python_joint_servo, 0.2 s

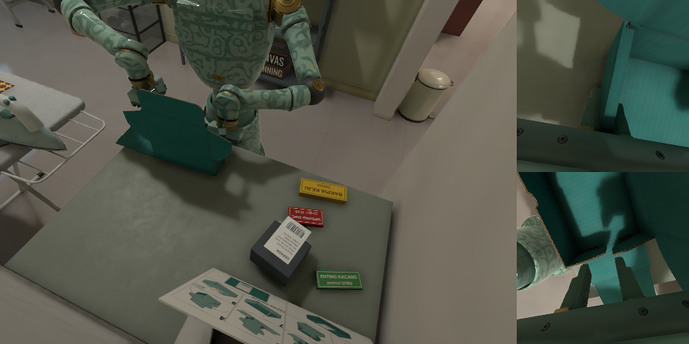R joints 108 29 -103 97 123 -87 15, 513 -90 901, 0 14 -99, 97 -23 -4, 34. L joints 65 33 -68 103 75 -103 89, 551 136 800, 37 -3 -93, -10 -99 0, 9. Torso joints 250. Base. Camera 1139 348 1532, -61 -9 -79, -22 97 6
right.servo_j([1.889, 0.509, -1.789, 1.701, 2.152, -1.515, 0.270])
right.gripper.move(0.034)
left.servo_j([1.142, 0.574, -1.189, 1.805, 1.307, -1.793, 1.549])
left.gripper.move(0.009)
torso.move(0.250)
base.move(0.000, 0.000, 0.000)

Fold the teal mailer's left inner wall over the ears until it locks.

right.servo_j([1.907, 0.576, -1.805, 1.762, 2.160, -1.436, 0.490])
right.gripper.move(0.031)
left.servo_j([1.143, 0.622, -1.174, 1.841, 1.304, -1.778, 1.522])
left.gripper.move(0.007)
